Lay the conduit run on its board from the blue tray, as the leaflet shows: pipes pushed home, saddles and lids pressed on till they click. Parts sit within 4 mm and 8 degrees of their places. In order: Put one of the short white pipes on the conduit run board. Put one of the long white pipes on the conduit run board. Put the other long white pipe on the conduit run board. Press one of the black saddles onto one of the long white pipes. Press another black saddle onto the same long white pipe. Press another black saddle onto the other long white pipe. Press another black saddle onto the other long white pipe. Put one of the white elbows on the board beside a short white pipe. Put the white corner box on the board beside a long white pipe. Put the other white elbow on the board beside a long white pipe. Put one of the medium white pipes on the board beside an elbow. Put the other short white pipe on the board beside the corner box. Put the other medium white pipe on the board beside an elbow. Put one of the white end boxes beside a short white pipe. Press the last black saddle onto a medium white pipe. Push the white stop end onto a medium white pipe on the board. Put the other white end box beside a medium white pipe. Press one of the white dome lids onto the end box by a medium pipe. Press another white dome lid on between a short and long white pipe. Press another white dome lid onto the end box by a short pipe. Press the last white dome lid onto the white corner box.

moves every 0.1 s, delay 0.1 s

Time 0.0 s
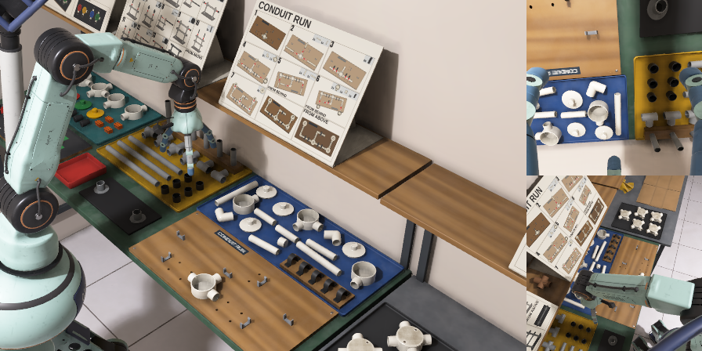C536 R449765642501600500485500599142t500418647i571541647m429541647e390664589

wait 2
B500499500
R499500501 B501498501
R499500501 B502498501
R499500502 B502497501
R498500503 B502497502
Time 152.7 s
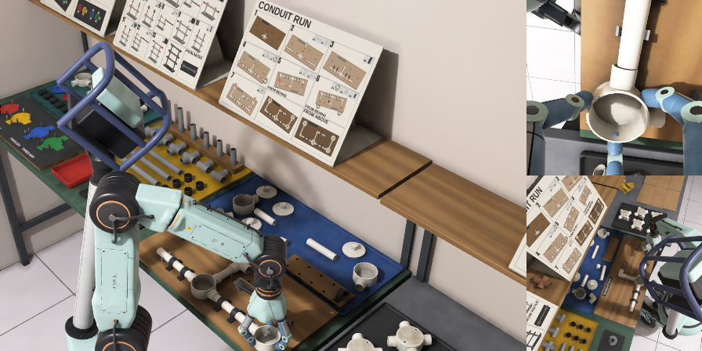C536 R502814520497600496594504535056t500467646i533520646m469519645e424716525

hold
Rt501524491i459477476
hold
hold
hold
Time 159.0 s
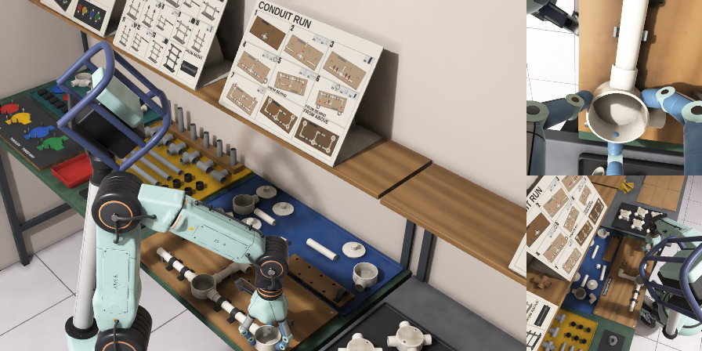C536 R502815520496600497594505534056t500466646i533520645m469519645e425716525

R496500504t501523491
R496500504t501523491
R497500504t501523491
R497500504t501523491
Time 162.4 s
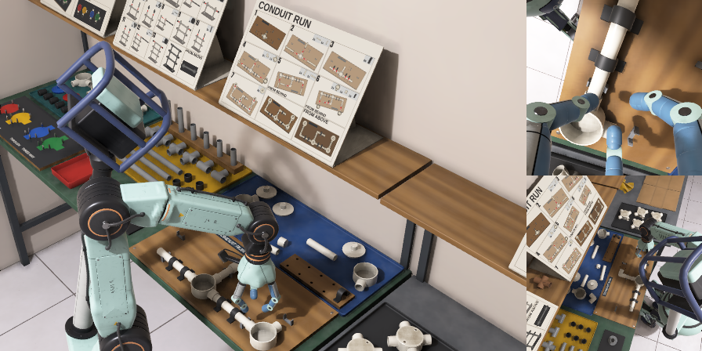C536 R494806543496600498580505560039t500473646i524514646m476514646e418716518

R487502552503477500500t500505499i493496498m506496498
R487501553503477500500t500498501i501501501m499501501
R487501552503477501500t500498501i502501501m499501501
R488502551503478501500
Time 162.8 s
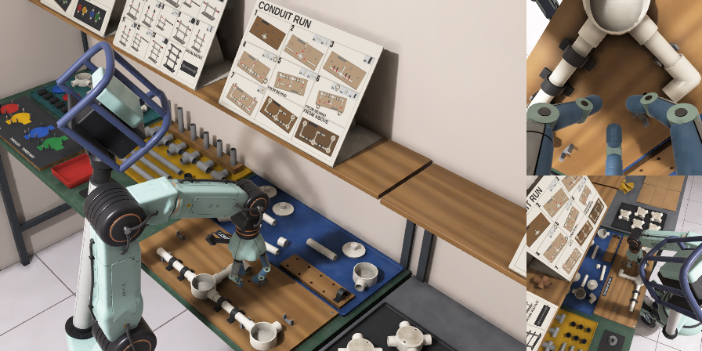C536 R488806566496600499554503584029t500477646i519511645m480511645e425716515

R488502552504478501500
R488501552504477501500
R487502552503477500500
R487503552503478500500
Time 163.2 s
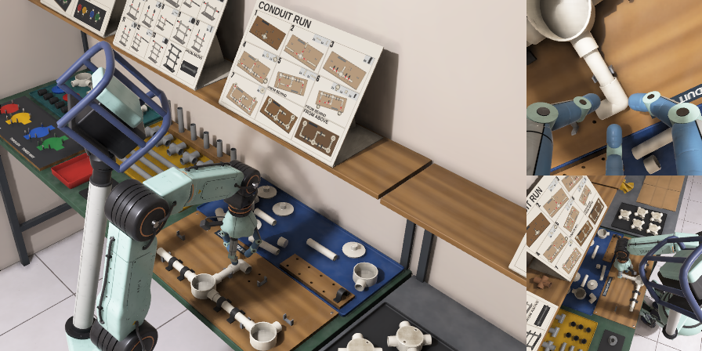C536 R482807589495600501522500597035t500474647i522513646m478513646e435718521

R487503553503477500500
R488503553503477500500
R488504553504477500500
R488504553504477500500
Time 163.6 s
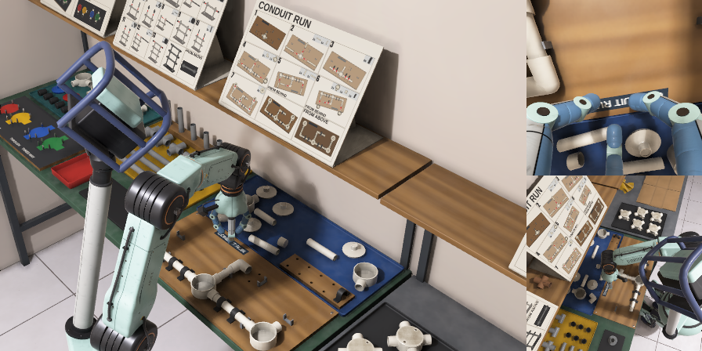C536 R477808611496600502489498599035t500474647i522513647m478513646e443721534

R488504550503479500500
R489505546503480500500
R492505536503484499500
R495504523502490499500
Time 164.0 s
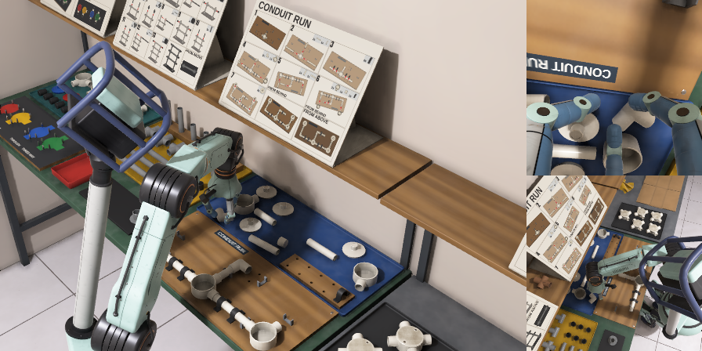C536 R471809633495600504457494590035t500474647i523513647m478513646e447727550

R497503511
hold
R500500500
hold
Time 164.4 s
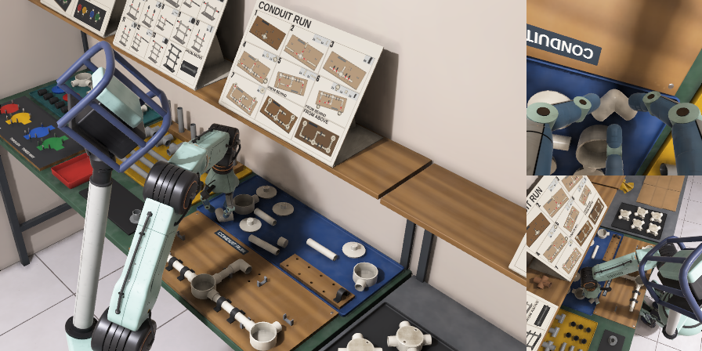C536 R469811639495600505449494586035t500474647i523513647m478513646e447729555

R502500499500499500500t500498500i502501500m498501500
R508500494499493499500
R515499490498487497500t500498500
R517499488497486496500
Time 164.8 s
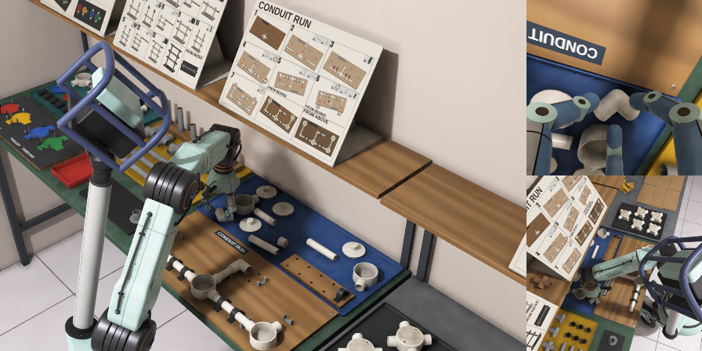C536 R471811638496600504445494584038t500473647i524514647m477514646e447729554

R516499489497487496500
R509500493498492498500
hold
R500500500
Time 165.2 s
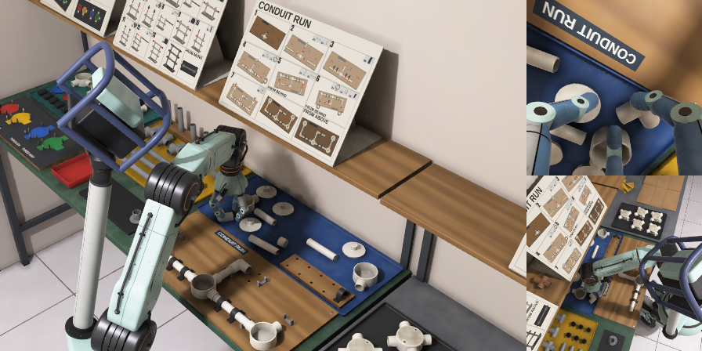C536 R477810634500600500431500573040t500472647i524514647m476514646e448729553

hold
Rt500509500i491495500m509495500
Rt500519497i491495501m509495501
Rt500527488i490494500m510494500
Rt500530480i493496500m507496500
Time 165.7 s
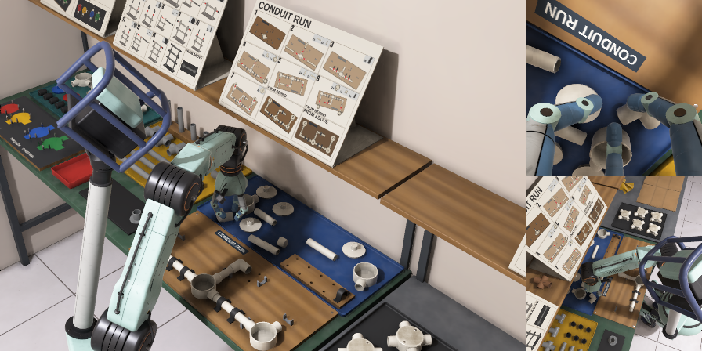C536 R477810634500600500431500573031t500477647i521512647m480512647e448729553

Rt500527478i495497499
Rt500521482
Rt500517484
Rt500511489
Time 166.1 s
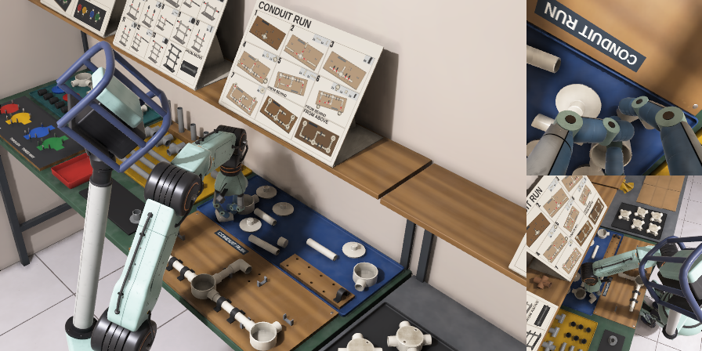C536 R477810634500600500431500573013t500516623i512507647m488507647e448729553

Rt500506489
hold
Rt500500496
Rt500499496
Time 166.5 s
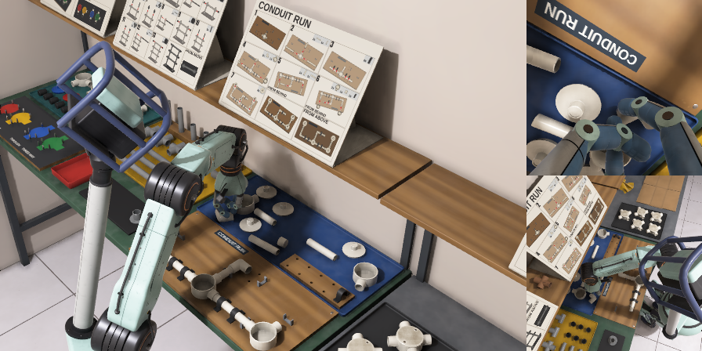C536 R477810634500600500431500573020t500527610i512507647m488507647e448729553

Rt500499496
R500502500
R501508499
R501514499
R500517500
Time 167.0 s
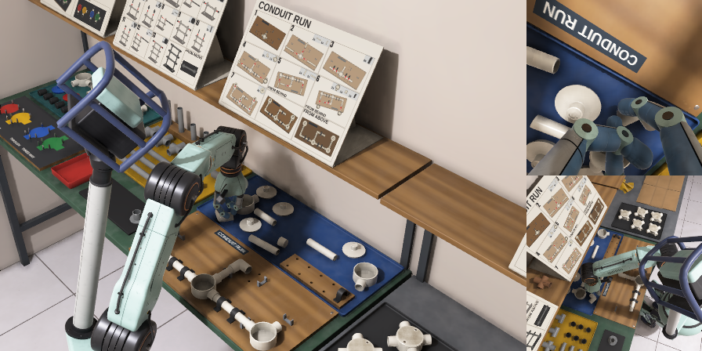C536 R477812634500600500431500573019t500526604i512507647m488507647e448729554

R500516500t500500501
R500509500
Rt500500501
R500500500t500501502
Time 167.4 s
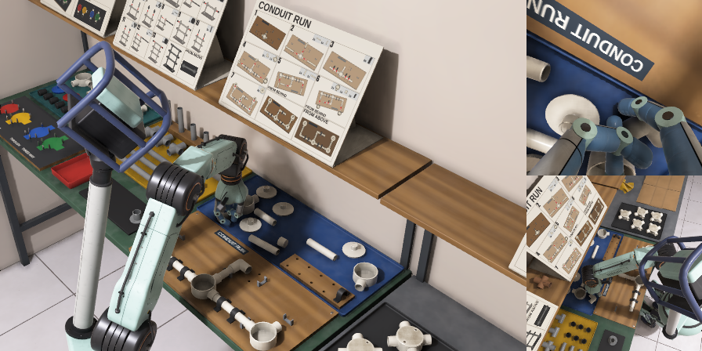C536 R477818634500600500431500573019t500526604i512507647m488507647e449730555

hold
Rt500500502
R499500502
R497500504t500500501
R496500504
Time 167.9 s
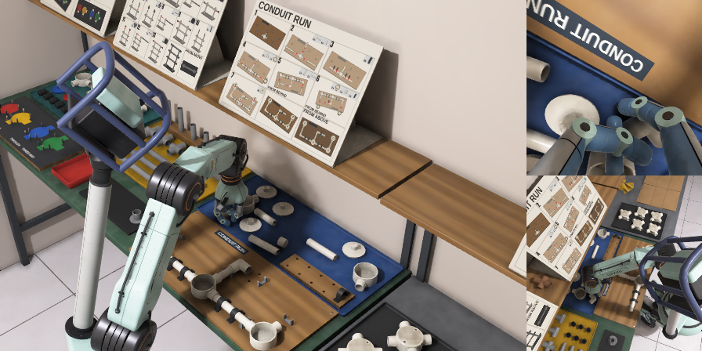C536 R477818634500600500431500573020t500527607i512507647m488507647e449730555

R496500504
R496500504
R496500504
R496500504
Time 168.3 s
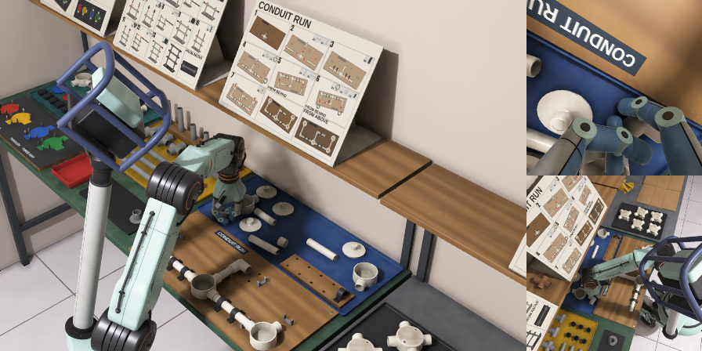C536 R475818636500600500431500573020t500527608i512507647m488507647e449730556

R496500504
R497500504
R498500502
hold
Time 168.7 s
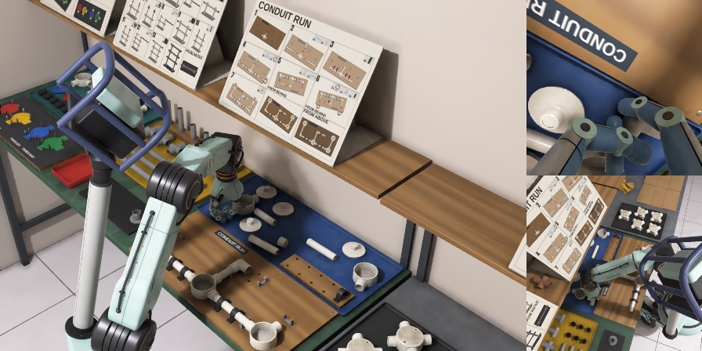C536 R474818637500600500431500573020t500527607i512507647m488507647e448731557

hold
hold
R501493500
R500487500
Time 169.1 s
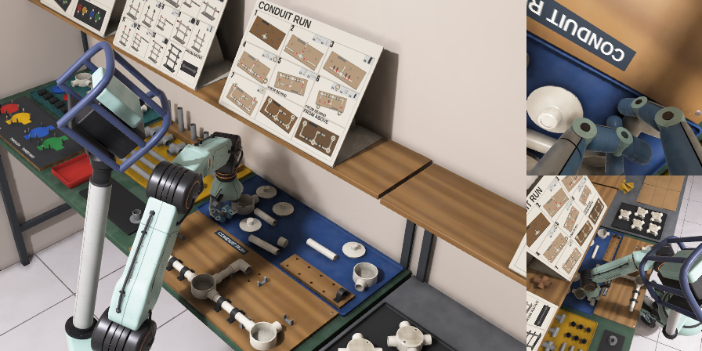C536 R474818638500600500431500573020t500527608i512507647m488507647e448731557

R500485500
R500487500
R500492500
hold
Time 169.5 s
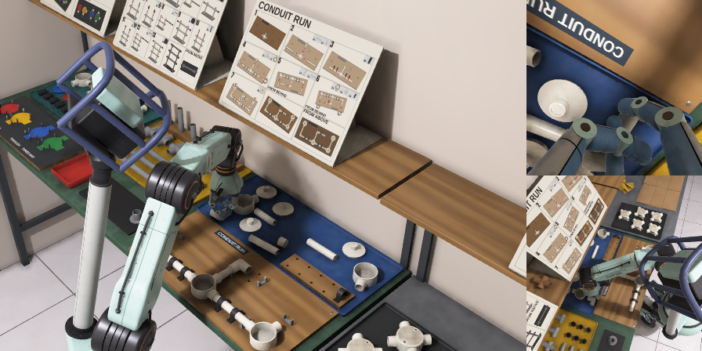C536 R474812638500600500431500573020t500527607i512507647m488507647e448730556

hold
hold
Rt500494512i510506500m491505499
Rt500482525
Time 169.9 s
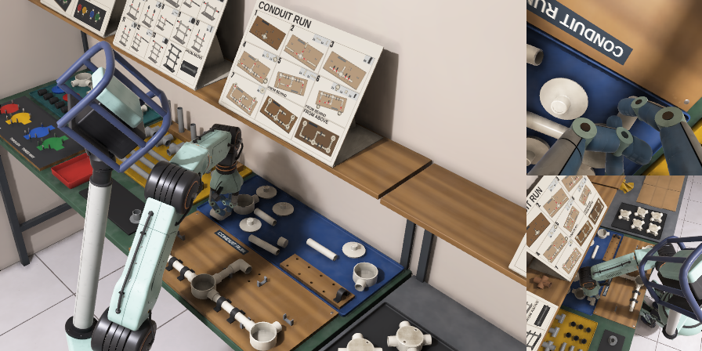C536 R474811638500600500431500573020t500527608i512507647m488507647e448730556

Rt500480524i510506500m490505499
Rt500483513i508505500m491505500
Rt500483509m493504501
Rt500482508
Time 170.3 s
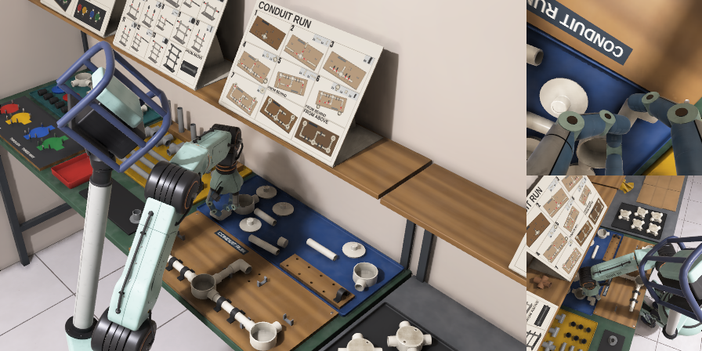C536 R474811637500600500431500573023t500507633i522513646m478512646e448730556

Rt500482506
Rt500487501i501500500
Rt500487501
hold
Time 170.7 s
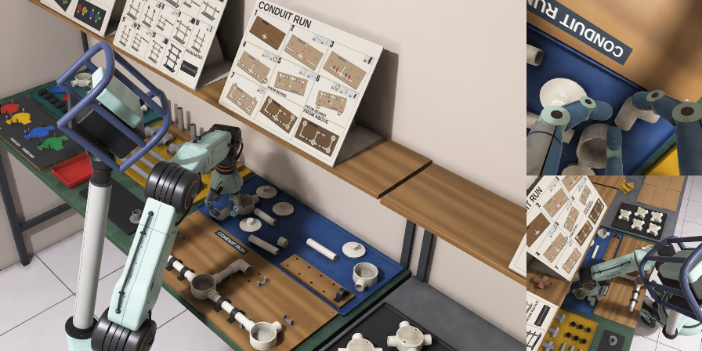C536 R474811637500600500431500573032t500487640i526515646m474515647e448730556

Rt500486507
hold
R500499500500500499500t500496505i497498500m504498500
R500492500502499497500t500500501i496498499m504498499
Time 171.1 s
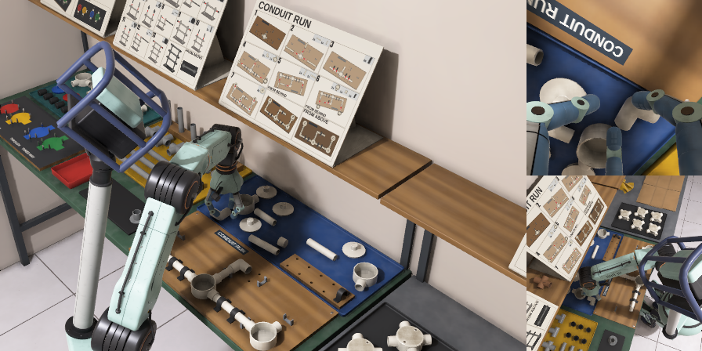C536 R474811637500600500431500573043t500472646i526515646m474515647e448730556

R499487500504498496500t500511496i485491494m516491494
R496490502503494497500t500505498i495497498m506497498
R494497506501489498500t500511496i489494495m512493495
R491504510499484499500t500496502i506504503m493504503
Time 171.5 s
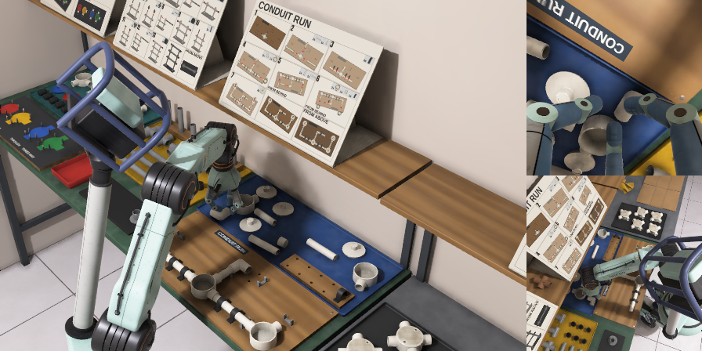C536 R473808638504600504428500570023t500478644i516509643m484509644e446728553

R490508511498480501500
R492508509498483502500t500493503
R494505507498488502500i504502502
R496503504499493501500
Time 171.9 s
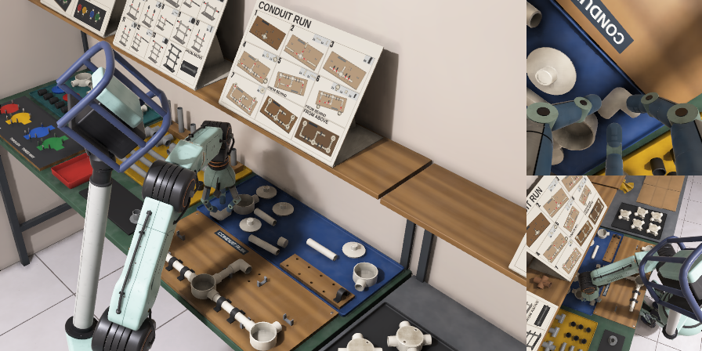C536 R469810642503600503413501549033t500475646i521512646m479512646e446730557

hold
hold
hold
R500502500496501504500
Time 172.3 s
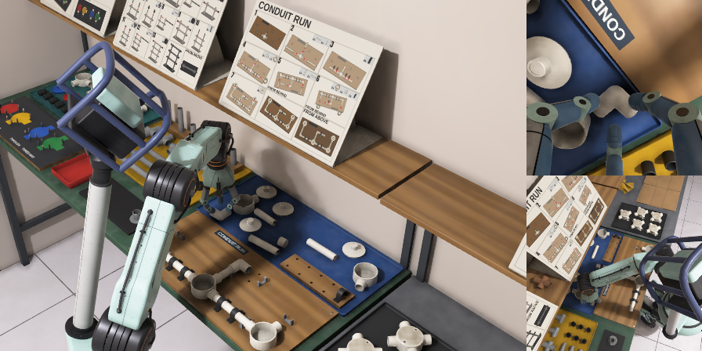C536 R468811643502600502410501544036t500474647i523513647m478513646e446731559

R501504501492501508500
R502508502491500510500
R502510501491500510500
R501513500494500506500
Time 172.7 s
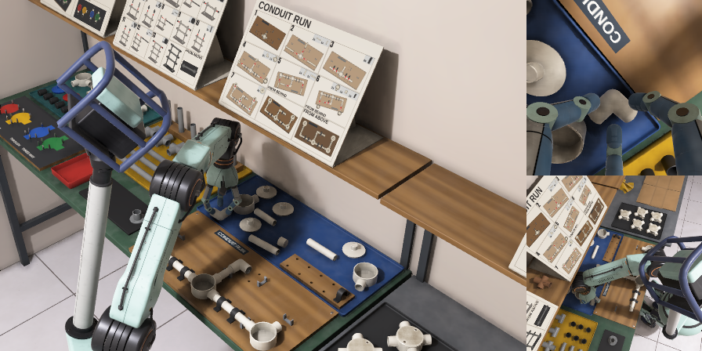C536 R468813643490599491410496544036t500474647i523513647m478513646e448735565

R500516500
R500510500
R500503500
hold
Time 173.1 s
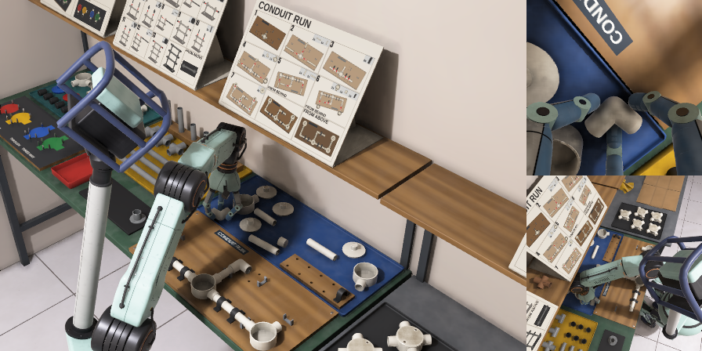C536 R468818643487598487411494545036t500474647i523513647m478513646e450739569

hold
Rt500506500i494497500m505497500
Rt500512500i489494500m510494500
Rt500505500i496498500m503498500
Rt500511494i485491491m515491491
